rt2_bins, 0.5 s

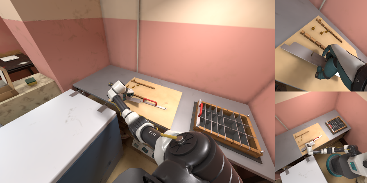R 566 -461 31, 0 0 -100, 25 -97 0, 25, tips 16 19 107, 17 74 108, 6 45 64, -10 42 57, -22 41 52. Base. Head -45 38. Camera 68 -66 630, 53 -56 -64, -71 -70 2

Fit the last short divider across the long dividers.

0 128 129 145 128 128 128 229 128 128 128 128 128 128 128 128 128 128 128 128 128 128 128 128 128 128 128 128
